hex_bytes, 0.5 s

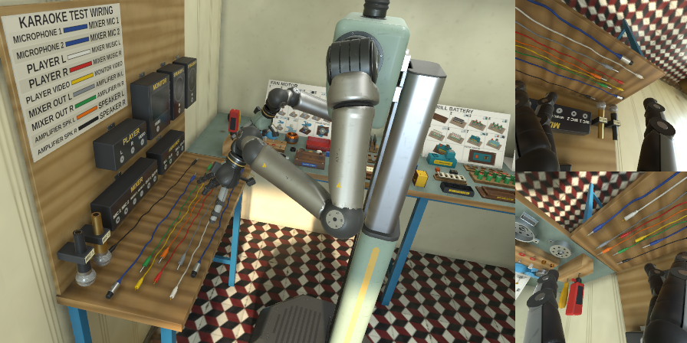R 36 625 1442, -35 88 33, -69 0 -73, 126, tips 0 -76 145, 23 102 129, 0 74 147, -23 102 129. L -88 628 921, -45 88 -14, 28 -1 -96, 126, tips 0 76 145, 23 -102 129, 0 -74 147, -23 -103 129. Base. Camera 821, 4 48 88, 100 -9 0

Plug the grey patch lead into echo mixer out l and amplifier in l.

7FF8037FF8008008000008008008008008008008008008008008008007FD800802800800800000800800800800800800800800800800800800C8E6E18B5
